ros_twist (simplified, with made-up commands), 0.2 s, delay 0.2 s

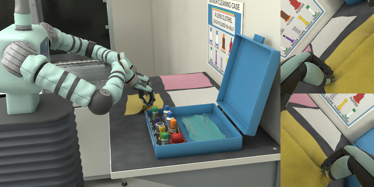R 505 -9 30, 2 0 -100, 100 -2 2, 0, tips 13 40 102, 18 45 104, 5 46 104. L 516 171 17, 5 0 -100, -100 2 -5, 0, tips 12 -33 105, 18 -45 105, 3 -46 105. Base. Camera 371 -1396 591, 7 94 -34, 99 -10 -7

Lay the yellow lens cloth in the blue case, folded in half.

right_twist: {linear: {x: 0.000, y: 0.000, z: 0.000}, angular: {x: 0.00, y: 0.00, z: 0.00}}
right_gripper: {position: 0.000}
right_thumb: {thumb_x: 0.000, thumb_y: 0.000, thumb_z: 0.000}
right_index: {index_x: 0.000, index_y: 0.000, index_z: 0.000}
right_middle: {middle_x: 0.000, middle_y: 0.000, middle_z: 0.000}
left_twist: {linear: {x: 0.000, y: 0.000, z: 0.000}, angular: {x: 0.00, y: 0.00, z: 0.00}}
left_gripper: {position: 0.010}
left_thumb: {thumb_x: 0.000, thumb_y: 0.010, thumb_z: 0.000}
left_index: {index_x: 0.000, index_y: -0.018, index_z: 0.000}
left_middle: {middle_x: 0.000, middle_y: -0.015, middle_z: 0.005}
cmd_vel: {linear: {x: 0.000, y: 0.000}, angular: {z: 0.00}}
